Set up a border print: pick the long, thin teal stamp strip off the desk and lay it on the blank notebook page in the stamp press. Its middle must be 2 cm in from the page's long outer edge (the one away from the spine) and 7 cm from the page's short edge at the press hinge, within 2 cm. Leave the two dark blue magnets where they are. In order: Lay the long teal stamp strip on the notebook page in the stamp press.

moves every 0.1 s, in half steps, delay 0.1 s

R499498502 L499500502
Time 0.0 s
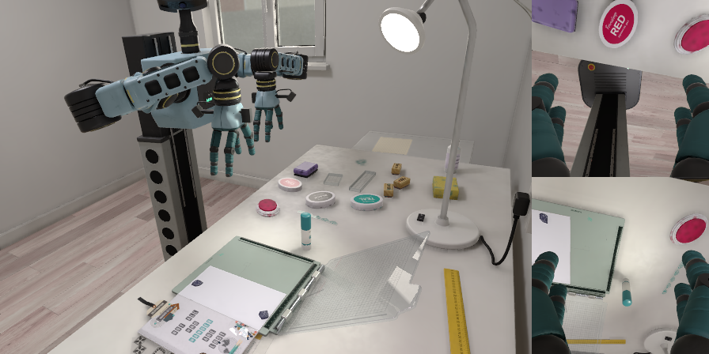C524 R477580449500600500535500594112t519434631i519566631m481566631r481434631e403544448 L497589531500600500465500406111t519566631i519434631m481434631r481566631e524550601

hold
hold
L498498503
hold
R498498503
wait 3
R501500503500498500500t500501500i500499500m500499500r500501500
R506504506498490499500t500512500i500488500m500488500r500512500
R514510508499480497500
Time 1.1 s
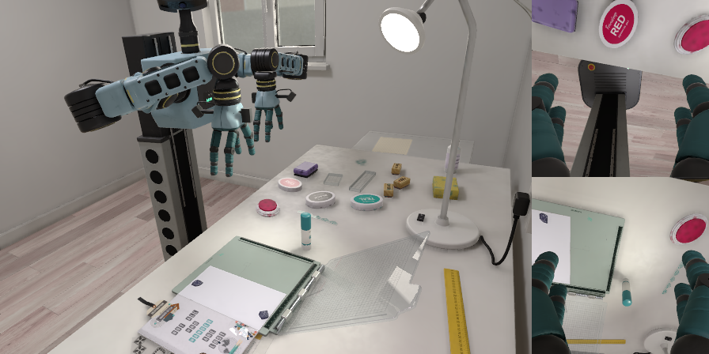C524 R477580449500600500534500594112t519435631i519565631m481565631r481435631e403544448 L497589531500600500465500406111t519566631i519434631m481434631r481566631e524550601

R521516512499468497500t500511499i500489499m500489499r500511499
R527522514499460495500t500511499i500490499m500490499r500510499
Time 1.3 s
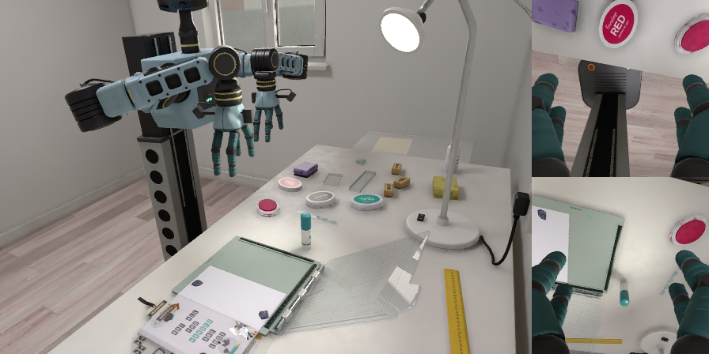C524 R478581450501600500528500596094t519445631i519556632m481556632r481444632e404543448 L497589531500600500465500406111t519566631i519434631m481434631r481566631e524550601

R531524514499456495500t500512496i500489498m500489498r500511498
R533526515499454495500t500513489i500488492m500488492r500512492
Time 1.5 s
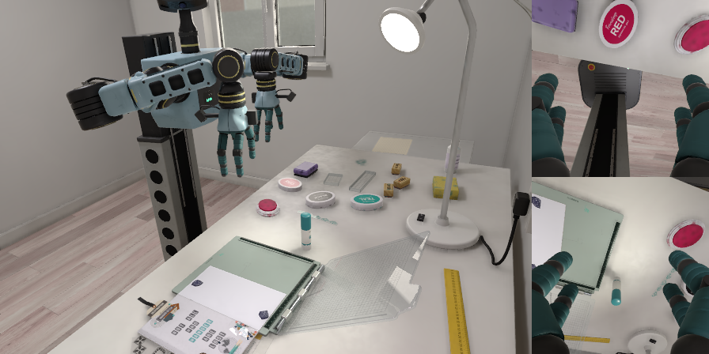C524 R481583451502600500516500599082t519452631i519550631m481550631r481450631e405542448 L497589531500600500465500406111t519566631i519434631m481434631r481566631e524550601

R533526515500452496500t500517482i500486486m500486486r500514486
R533526515500452496500t500514485i500484483m500484483r500516483
